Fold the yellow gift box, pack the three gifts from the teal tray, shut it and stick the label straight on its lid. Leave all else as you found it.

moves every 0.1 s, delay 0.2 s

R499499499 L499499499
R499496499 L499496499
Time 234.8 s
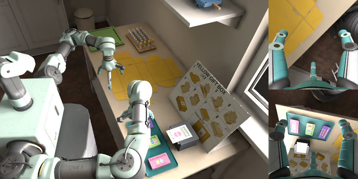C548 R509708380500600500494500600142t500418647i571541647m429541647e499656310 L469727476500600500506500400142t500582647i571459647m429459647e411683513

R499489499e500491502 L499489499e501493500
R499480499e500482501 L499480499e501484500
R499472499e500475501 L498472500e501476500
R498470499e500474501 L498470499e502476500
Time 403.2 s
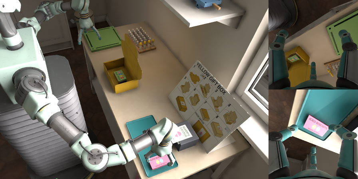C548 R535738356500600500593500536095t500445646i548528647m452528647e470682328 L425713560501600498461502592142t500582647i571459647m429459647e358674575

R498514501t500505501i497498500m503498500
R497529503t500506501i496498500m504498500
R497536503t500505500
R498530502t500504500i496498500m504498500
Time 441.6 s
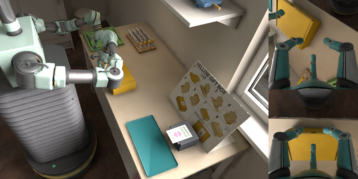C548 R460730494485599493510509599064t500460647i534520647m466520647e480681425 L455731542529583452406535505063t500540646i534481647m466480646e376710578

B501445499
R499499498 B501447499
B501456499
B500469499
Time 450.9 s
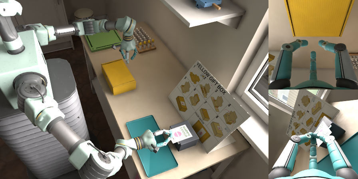C548 R548732382593507536494600498000t500492647i507504647m493504647e471676317 L495715505500600500419500559035t500526647i522487646m478487647e434677534

R494506498498499504500
R496508499498500505500
R497512500498500506500m499501500
R498514501498500506500
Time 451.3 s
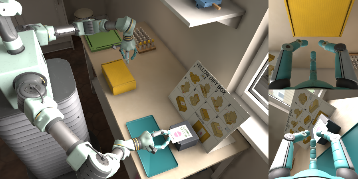C548 R546734381592513536488599495024t500480647i517510647m483510647e470675316 L495715505500600500419500559035t500526647i522487646m478487647e434677534

R498513501498500504500
R500512501499500503500
R506509503
R512506505
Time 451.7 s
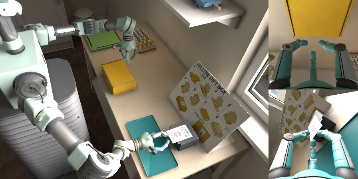C548 R545740381591520536482598493025t500479647i518511647m482510647e471676317 L495715505500600500419500559035t500526647i522487646m478487647e434677534

R513502506
R512500505
R510498504
R508498504
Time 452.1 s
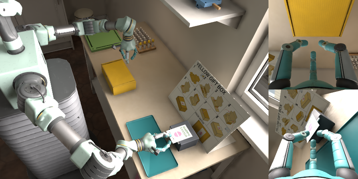C548 R549742383591521536481598493025t500479647i518511647m482510647e474678320 L495715505500600500419500559035t500526647i522487646m478487647e434677534

hold
hold
hold
Rt500502500i498498500m502499500
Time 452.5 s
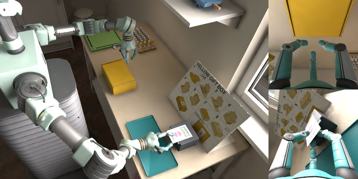C548 R552742384591521536481598493025t500479647i518511647m482510647e475678322 L495715505500600500419500559035t500526647i522487646m478487647e434677534

Rt500506500i495497500m505497500
hold
Rt500506500i494497500m505497500
R499498500t500506500i494497500m505497500
Rt500506500i494497500m505497500
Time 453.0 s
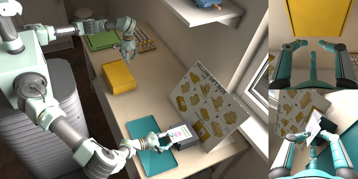C548 R552742384591521536481598493014t500485647i513508647m487508647e475678322 L495715505500600500419500559035t500526647i522487646m478487647e434677534

Rt500506500i494496499m505497500
Rt500506500i494496499m505497500
Rt500501499m505497499
Rt500504498i496497498m504498498
